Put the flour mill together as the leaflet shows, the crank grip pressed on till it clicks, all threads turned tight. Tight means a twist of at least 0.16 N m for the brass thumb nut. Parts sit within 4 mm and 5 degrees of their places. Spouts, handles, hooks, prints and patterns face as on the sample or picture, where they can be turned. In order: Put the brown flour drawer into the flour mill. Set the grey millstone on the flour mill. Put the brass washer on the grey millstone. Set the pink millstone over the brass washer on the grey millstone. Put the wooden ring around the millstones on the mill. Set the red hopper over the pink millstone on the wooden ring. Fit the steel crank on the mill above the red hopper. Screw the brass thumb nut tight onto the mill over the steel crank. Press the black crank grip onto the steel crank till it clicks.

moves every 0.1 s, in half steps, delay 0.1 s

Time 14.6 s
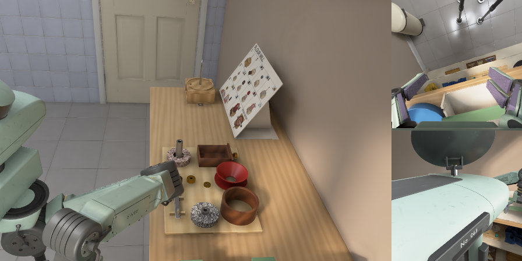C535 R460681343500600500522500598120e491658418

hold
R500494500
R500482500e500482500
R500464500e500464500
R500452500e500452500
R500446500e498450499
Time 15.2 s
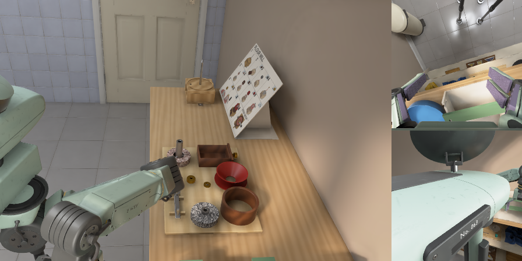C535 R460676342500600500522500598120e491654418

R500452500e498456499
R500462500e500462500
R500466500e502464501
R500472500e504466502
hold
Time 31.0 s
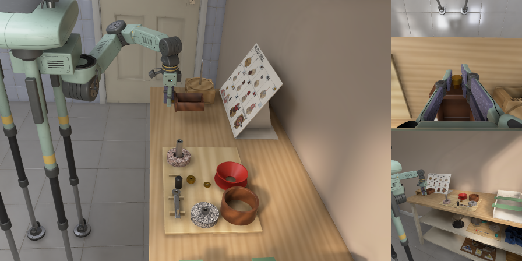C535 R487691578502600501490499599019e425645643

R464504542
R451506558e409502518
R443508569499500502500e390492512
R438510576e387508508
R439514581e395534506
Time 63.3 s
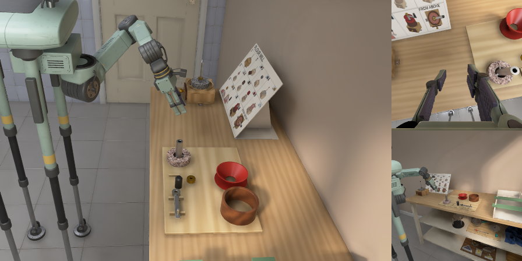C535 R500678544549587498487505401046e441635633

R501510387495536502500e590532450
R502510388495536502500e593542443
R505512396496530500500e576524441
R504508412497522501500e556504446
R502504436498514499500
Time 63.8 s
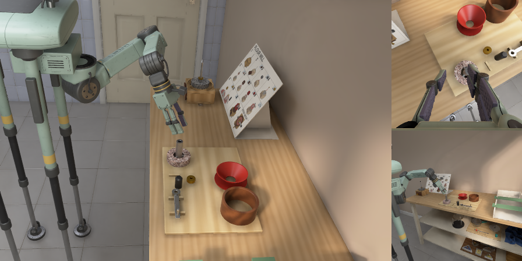C535 R500681515544588481459501409046e463639618

R502502462498508499500
R501502485
hold
hold
hold
R502510501
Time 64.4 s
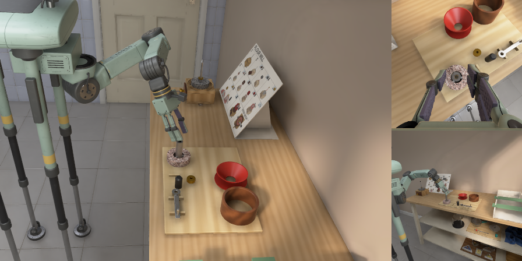C535 R501682508543587478454501411046e469639611

R502524501
R502538501497500501500
R502546501
R500548500500500500500
R500542500
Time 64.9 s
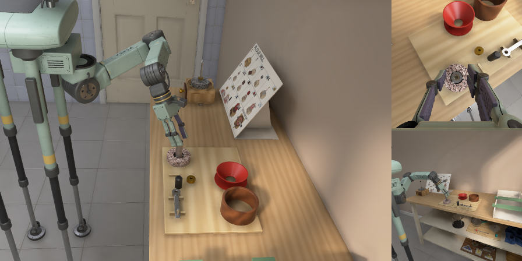C535 R501689508543587477454499411046e469642612

R500532500
R499522502
hold
R500504500
hold
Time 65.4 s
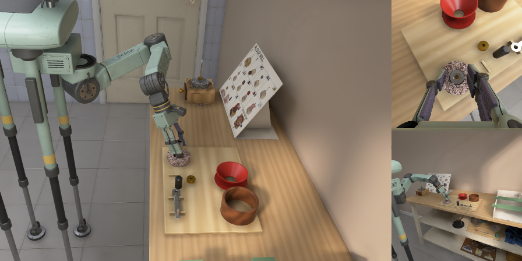C535 R501696508543587478454500411046e470645612

R500500500500500500460
R500498500500500500460
R500500500500500500460
R500500500500500500460
R500500500500500500464
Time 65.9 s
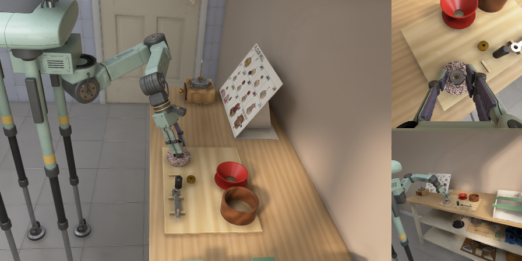C535 R501696508543587478454500411035e470645612

hold
hold
hold
hold
hold
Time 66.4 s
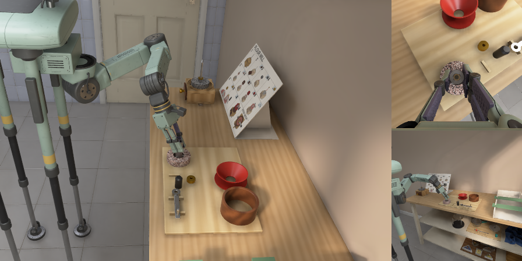C535 R501696508543587478454500411023e470645612

hold
hold
R500484500
R501464503
R503440515500498500500
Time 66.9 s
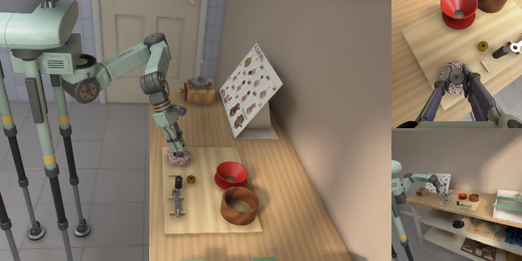C535 R501696508543587478454500411023e470645612

R505426537500496500500
R509432564500492500500
R515444587498488499500
R518452600499486497500
R516456603501484498500e438512558
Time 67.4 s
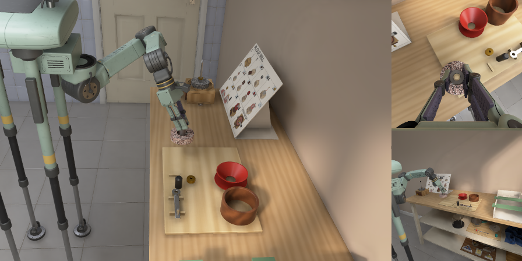C535 R503680521544587480459499409023e461641621

R516458599502480501500
R518458600500478500500
R517458604500478500500
R517458601500478500500
R518458600500476500500
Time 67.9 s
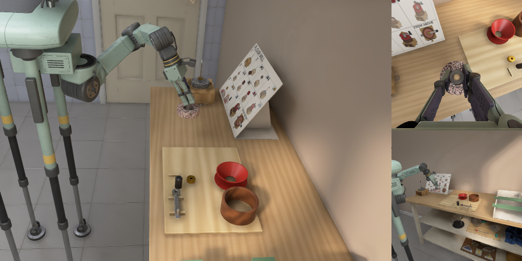C535 R508668551547587488478499403023e444644634

R518460602501474498500
R516460603501476498500
R516462603500476500500e460502515
R517462601500476500500
R518464602503476499500
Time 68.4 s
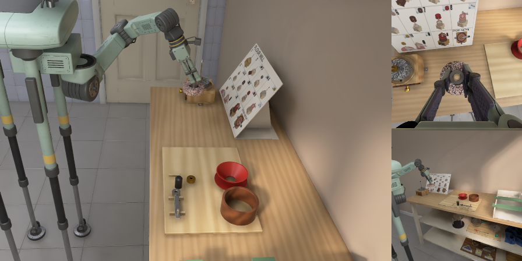C535 R512658575549587498497499400023e431643640

R517464604503476499500
R516466603500476500500
R516466606500478500500
R516468606501480498500
R516474606501480498500
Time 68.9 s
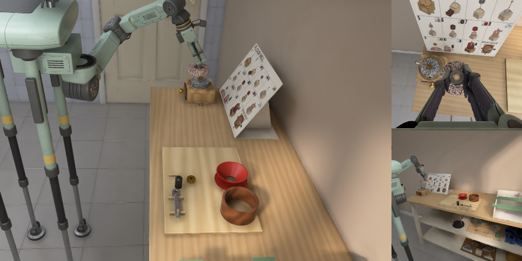C535 R516650603548588508518499402023e423641642

R516482606501482498500
R518492600501484498500
R514500589501488498500
R511502565501492498500
R507502542
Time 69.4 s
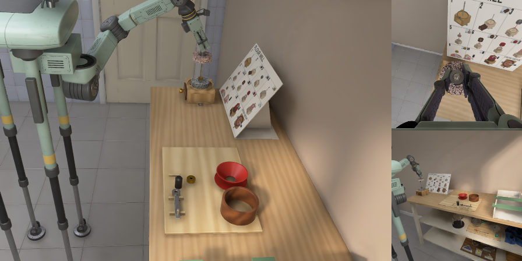C535 R521646630546587515533499406023e419641643

R504500518500498500500
hold
hold
R498498499
hold
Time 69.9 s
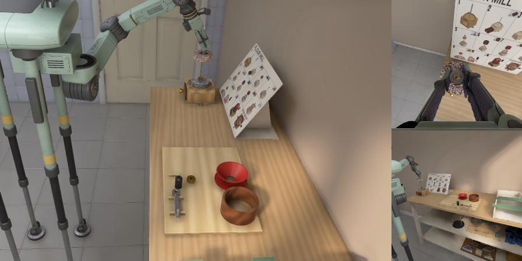C535 R522647635546587516535499406023e419642643

R500506500
R500516500502500501500e500516504
R500526500
R498532499500500500500
R497534501
R498536499
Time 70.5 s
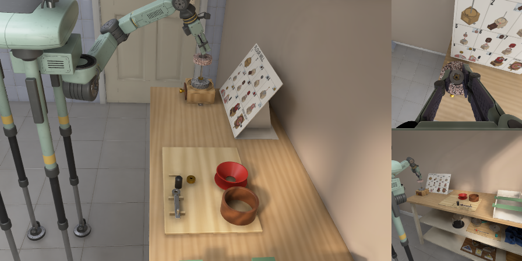C535 R522652636546587517535500406023e418646644

R500544500
R500554500
R500560500
R498560499
R498550499
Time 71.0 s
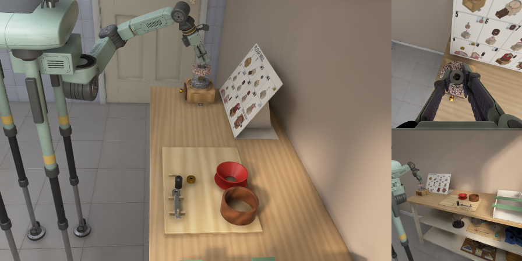C535 R522666636546587517535500406023e415653647

R498540499
R498526499
R498518499
hold
R500500500
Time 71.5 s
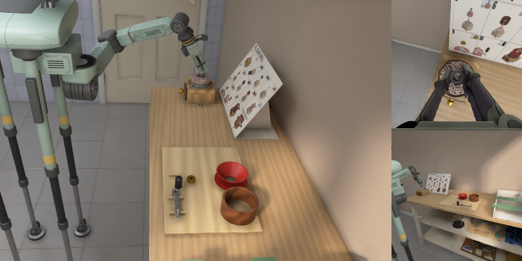C535 R522676636546587517535500406023e413659648

hold
hold
R500502500500500500516
hold
hold
hold
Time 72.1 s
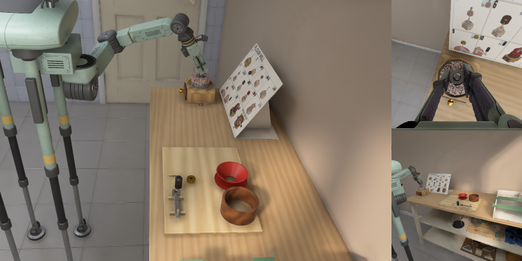C535 R522676636546587517535500406027e413659648

hold
hold
R495494497
R483482493
R466464487
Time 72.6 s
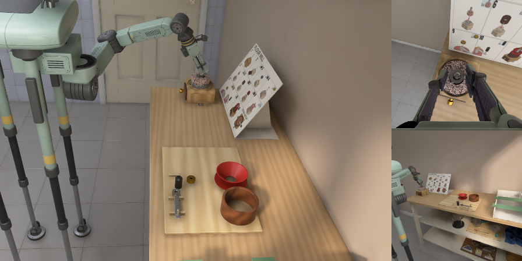C535 R521676635546587517535500406039e413659648

R449446480
R446440460
R454444433500504500500
R476466408502508501540
R501490394501512503540e540480492
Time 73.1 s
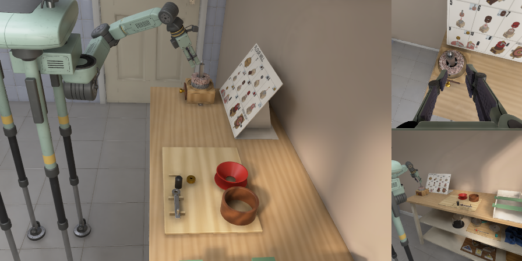C535 R509662624547587517534500406039e407652647

R521510391501514503540
R528516391500518500540
R529518389500520500540
R528518388502522501540
R527516392502524501540
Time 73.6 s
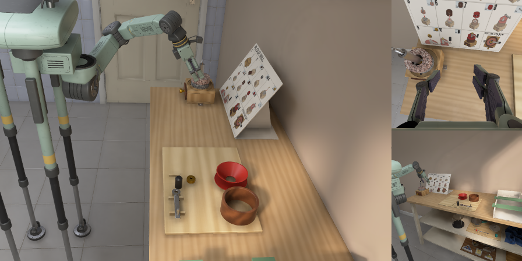C535 R514664598548587511521501402071e421647644

R528516391500524500540
R527518392500524500500
R528518391502524501500e578494464
R528518391502524501500
R529518389500522500500
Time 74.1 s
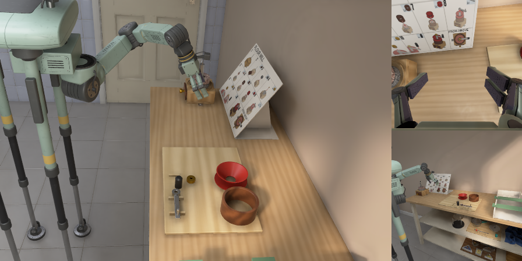C535 R522670566548587502497504400119e440644636

R527518392501522498500
R526518394501520498500
R527520392500518500500
R526520394500516500500
R527520392501514498500
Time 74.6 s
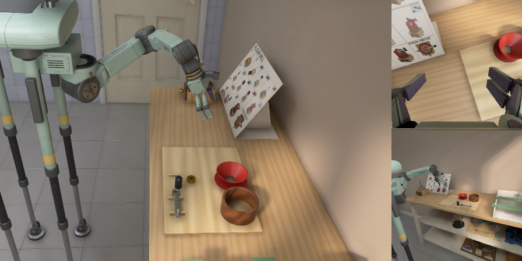C535 R530675537548588494480505402120e460641622

R527520392499512497500e562504424
R527520392496512498500e558510424
R527520392496512498500e554512424
R528520391496514498500
R527522392496516498500
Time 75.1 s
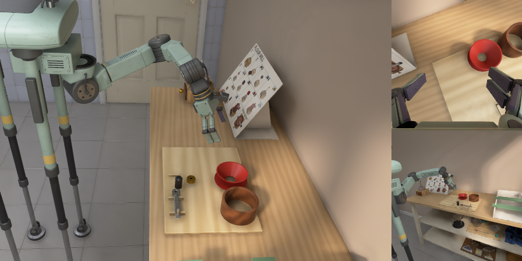C535 R537680508548587488468505405120e476642601

R529522393495518497500
R529522393495518497500
R529520393495518497500
R526520394496520498500
R527522392496518498500
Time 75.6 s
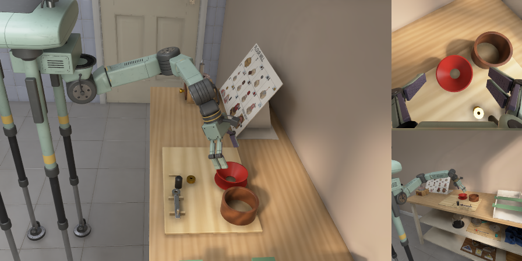C535 R544686479546586478454502411120e487646580

R528524391495516497500
R530522396495514497500
R526520408496512498500
R520514427496510498500
R515510447
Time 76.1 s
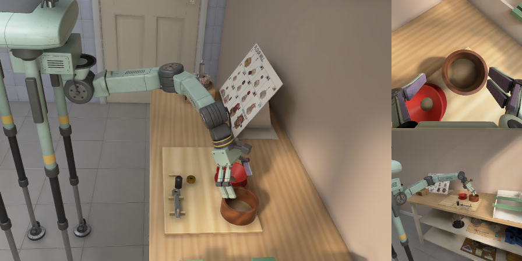C535 R551692452543585470442500419120e490652555

R511506470498502499500
R507504488
hold
hold
hold
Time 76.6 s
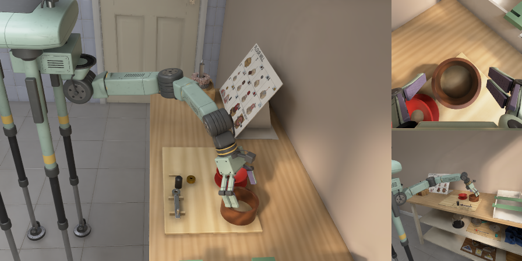C535 R553693446542585469441500420120e490654547

R499514502
R499530502
R501546503
R501552503
R499544502
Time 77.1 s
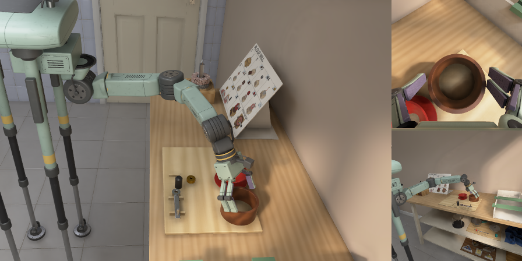C535 R553700447543585469441500420120e491656548

R498528499
R498516499
hold
hold
R500500500501500498460
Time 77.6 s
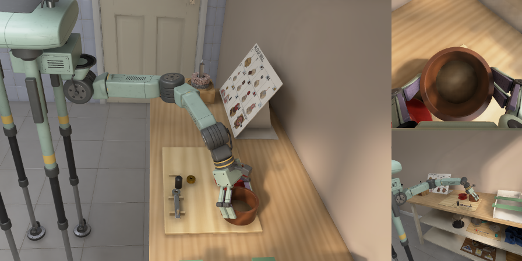C535 R553706447543585469441500420120e491660549

R500500500501500498460
R500500500500500500460
R502498501500500500460
R500500500500500500490
R500500500500500500490
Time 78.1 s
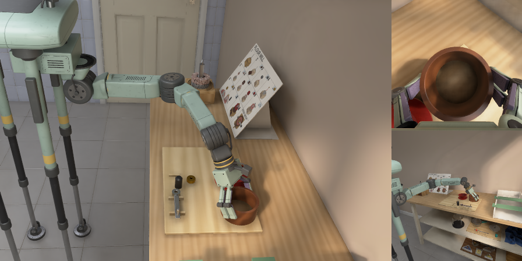C535 R553706447543585469441501420115e491659549

R500500500500500500490
hold
hold
hold
R500482500
R500462500
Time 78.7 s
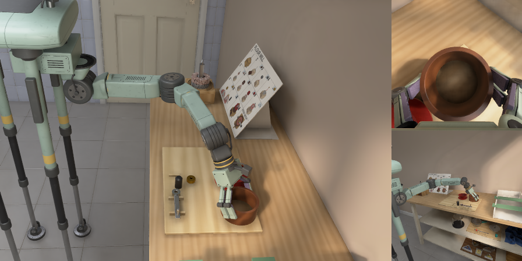C535 R553705447543585469441501420115e491659549

R499434506
R496418520
R492420550500498500500
R488438579500494500500
R486456599499490502500
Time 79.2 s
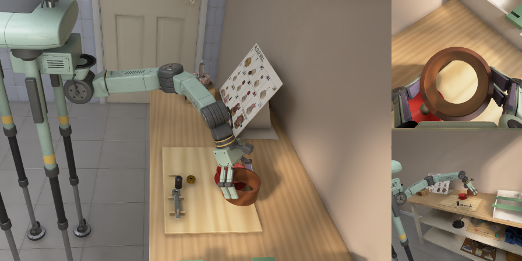C535 R552688454544584469442501419115e490651553

R484468607499488502500
R483474613502486501500e485490601
R483476609502486501500e481490592
R483478609502484501500
R484476611502482501500
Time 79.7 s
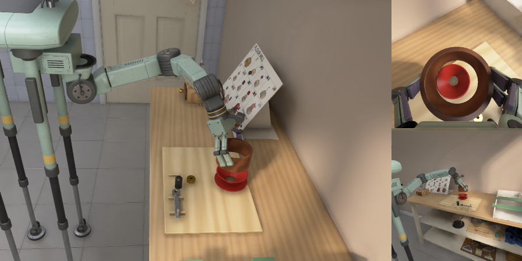C535 R547680482547584474451501413115e487646578

R483474613499480502500
R484476611499480502500
R482476611502480501500
R482478611502480501500
R484478611502480501500
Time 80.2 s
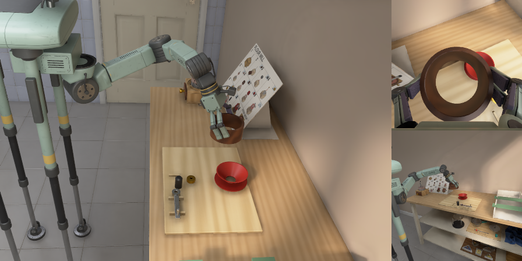C535 R543673511551584483467500406115e477642601

R484478611501480503500
R482478611501478503500
R482478611500478500500e445500561
R484478611500478500500e445504557
R483480613502478501500
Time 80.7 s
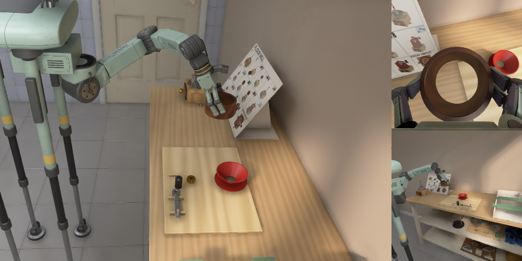C535 R538667540553584492485500401115e463640619

R483480613502478501500
R482480611500478500500
R484480611500480500500
R484480611502480501500
R483482609502480501500
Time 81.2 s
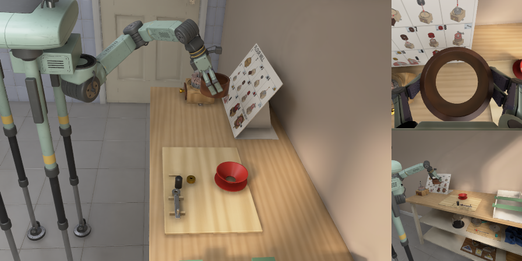C535 R533662570554584503504500400115e446641632

R482482611500480500500
R483482609500482500500
R483482609502482501500
R482482611502482501500e453510520
R483484609500484500500
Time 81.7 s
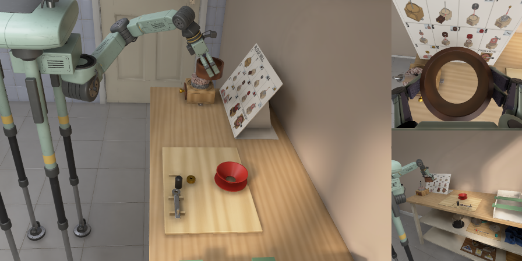C535 R529657597552585511520501402115e431642640

R484488611500484500500
R482492611500486500500
R483498602503488499500
R485504592503490499500
R490506570
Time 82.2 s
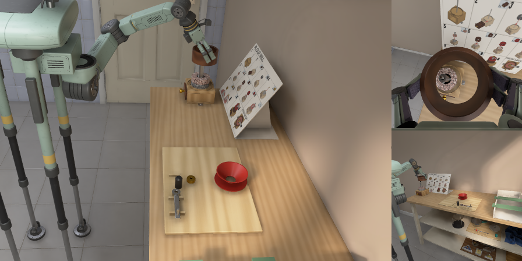C535 R524655628550584518533501406115e419645644

R493506544500496500500
R495504522
hold
hold
hold
R501514498
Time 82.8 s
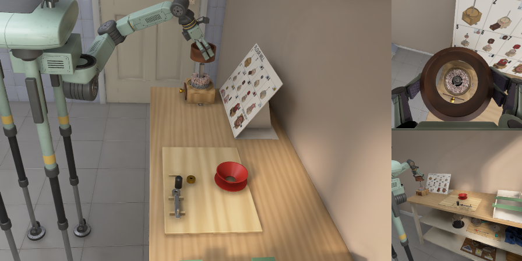C535 R523656636550584520536501407115e415647645

R501532498
R501554498
R500566500
R500572500
R500576500
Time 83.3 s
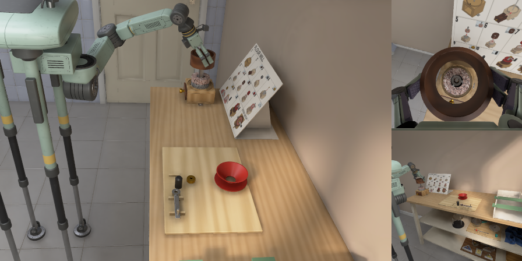C535 R523664636550584520536501407115e414652647

R500574500
R500570500
R498560499499500502500e495540504
R500546500e498536504
R500536500e495520502
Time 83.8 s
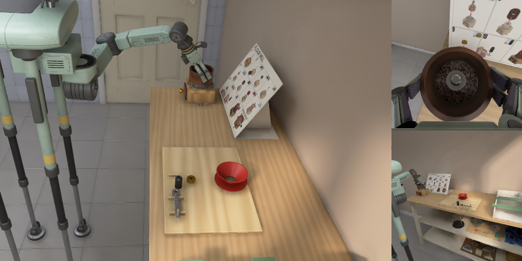C535 R523685636550585520536501407115e411663649

R500522500e497510501
R498512499e497510501
Re500500500
hold
R502500501500500500500
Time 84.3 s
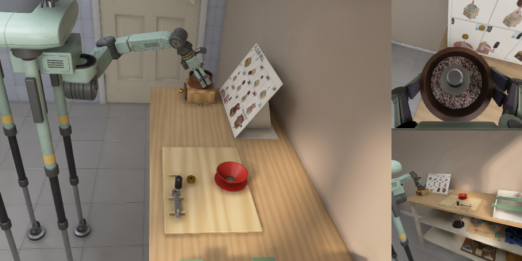C535 R523691636549585519535501407115e410667649

R500500500500500500510
R500500500
hold
hold
R498498499
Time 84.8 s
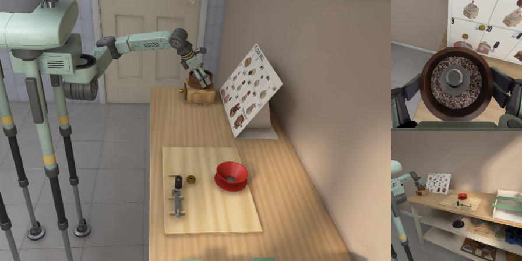C535 R523691636549585519535501406120e410667649

R488488496
R475474491
R457454484
R447440472
R449440446500502500500
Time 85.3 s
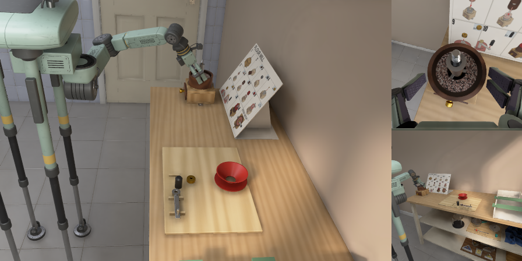C535 R516683633550585520536501407120e407664649

R466452423499506502500
R492476403501510503500
R516498393501514503500
R528510388501518503500
R532512388500520504500
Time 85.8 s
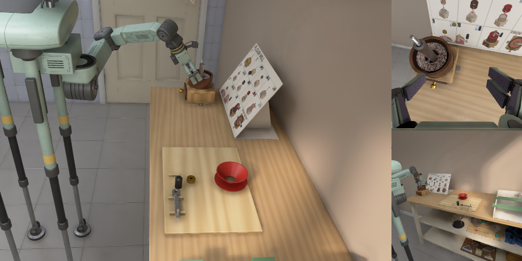C535 R512676614550585517529502404120e410656648

R531512390500522504500
R532512388501522503500
R530512392501522503500
R530512392501524503500
R530514392501524503500
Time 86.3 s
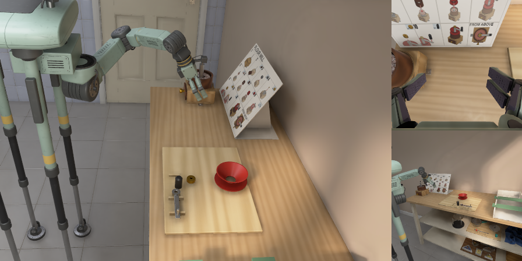C535 R521679581549587508509504400120e431651642

R530514392501522503500e583494458
R529516393502518501500e584498452
R530516392500516500500e581494445
R530516392500514500500e576492443
R530514392498512499500
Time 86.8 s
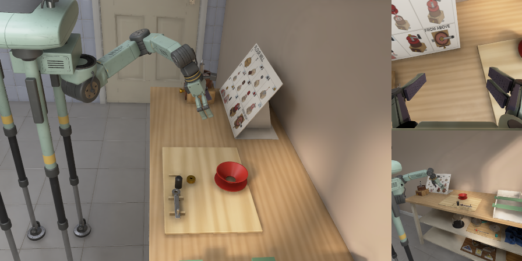C535 R529683552548587500491505401120e453648630

R529516393498514499500
R530518392496516498500
R531516394496518498500
R530516392495520497500
R531518390495522497500
